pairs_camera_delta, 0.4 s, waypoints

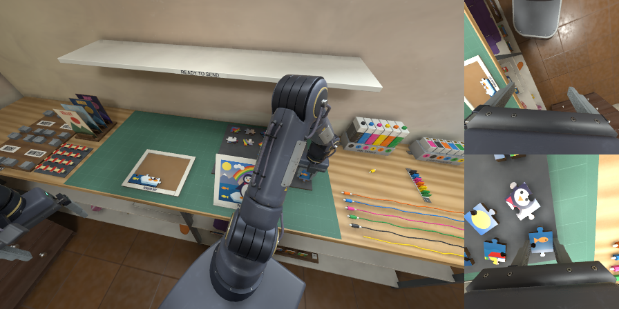R 328 94 775, 0 66 75, 95 22 -19, 44. L -426 188 413, 0 66 75, -60 60 -53, 110. Base. Head -53 49. Camera 675, 0 -66 -75

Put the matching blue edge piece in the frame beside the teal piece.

R: position x=-40 y=-42 z=-3 rotation rx=-0.1 ry=-8.6 rz=-9.8 grip=-10 | L: position x=-1 y=+0 z=-1 rotation rx=+0.1 ry=+0.0 rz=+0.0 | base forward=+0 left=+0 turn_left=+0.0
